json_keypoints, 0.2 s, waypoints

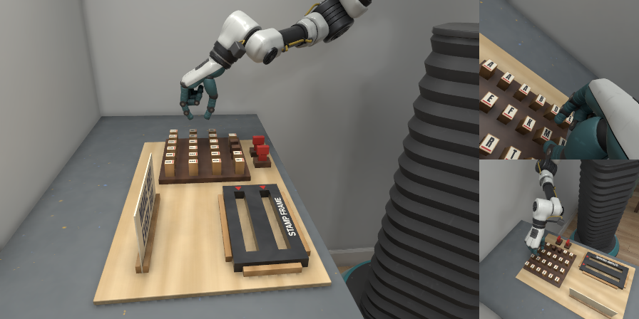R 409 -575 116, 0 0 -100, 71 -70 0, 14, tips 15 26 124, 15 67 125, 6 44 73, -10 40 65, -21 39 59. Base. Camera 968 -14 387, -71 -54 -45, -62 79 3
{"arm": {"points": [409.2, -575.6, 236.1, 396.8, -563.2, 116.2, 421.1, -587.2, 116.0], "thumb": [15.2, 26.0, 123.8], "index": [15.4, 66.6, 124.6], "middle": [6.3, 43.6, 73.2], "ring": [-9.6, 40.3, 65.4], "little": [-21.0, 38.9, 59.1]}, "base": [0.0, 0.0, 0.000]}

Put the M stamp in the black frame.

{"arm": {"points": [409.6, -584.5, 224.4, 397.7, -573.3, 104.3, 421.2, -596.4, 104.4], "thumb": [15.2, 26.0, 124.8], "index": [15.4, 67.6, 124.6], "middle": [7.0, 43.7, 74.3], "ring": [-9.8, 39.8, 66.2], "little": [-20.6, 39.2, 59.2]}, "base": [-0.1, 0.1, 0.001]}
